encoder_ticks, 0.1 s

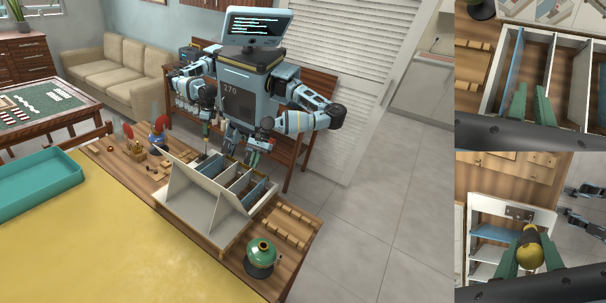R joints 95 2 -79 86 -97 100 144, 421 59 253, 0 -1 -100, -88 -47 0, 32. L joints 86 78 -90 133 -135 70 62, 418 362 188, 53 11 -84, 1 -99 -13, 13. Torso joints 502. Base. Camera 1250 805 942, -65 -47 -59, -63 78 7
3129,2073,1145,3023,940,3190,3692,32,3022,2937,1027,3556,513,2848,2753,13,502,0,0,2048

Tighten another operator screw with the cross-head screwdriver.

3132,2074,1148,3027,938,3190,3705,0,3022,2937,1027,3556,513,2848,2753,13,502,0,0,2048
